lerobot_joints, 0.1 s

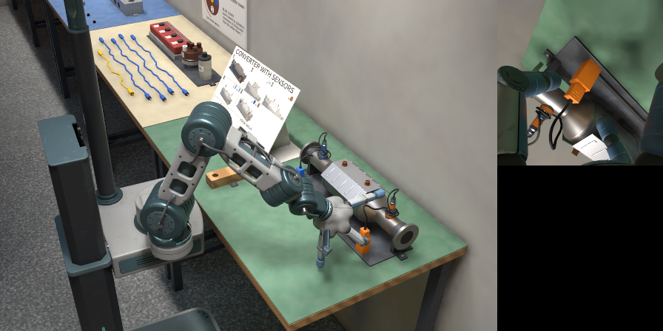R joints 96 -62 17 121 -27 5 -118, 508 -294 99, 69 9 -72, -11 99 1, 70, tips 0 -44 158, 125 0 138, 0 45 158, -124 0 138. Torso joints 577. Base. Camera -210 -1246 1118, 33 75 -57, 92 -40 0
{"j1.pos": 96.3, "j2.pos": -62.2, "j3.pos": 16.5, "j4.pos": 121.4, "j5.pos": -27.5, "j6.pos": 5.4, "j7.pos": -118.3, "grip.pos": 43, "thumb_x.pos": 0.0, "thumb_y.pos": -44.1, "thumb_z.pos": 157.7, "index_x.pos": 124.6, "index_y.pos": 0.0, "index_z.pos": 137.6, "middle_x.pos": 0.0, "middle_y.pos": 44.6, "middle_z.pos": 157.8, "ring_x.pos": -123.7, "ring_y.pos": 0.0, "ring_z.pos": 138.5, "t1.pos": 577.4, "forward.pos": 0.0, "left.pos": 0.0, "turn_left.pos": 0.0}

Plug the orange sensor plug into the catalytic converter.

{"j1.pos": 99.2, "j2.pos": -62.4, "j3.pos": 13.2, "j4.pos": 124.2, "j5.pos": -29.2, "j6.pos": 7.1, "j7.pos": -119.9, "grip.pos": 44, "thumb_x.pos": 0.0, "thumb_y.pos": -44.2, "thumb_z.pos": 157.7, "index_x.pos": 124.0, "index_y.pos": 0.0, "index_z.pos": 138.2, "middle_x.pos": 0.0, "middle_y.pos": 44.8, "middle_z.pos": 157.7, "ring_x.pos": -124.6, "ring_y.pos": 0.0, "ring_z.pos": 138.0, "t1.pos": 577.4, "forward.pos": 0.0, "left.pos": 0.0, "turn_left.pos": 0.0}
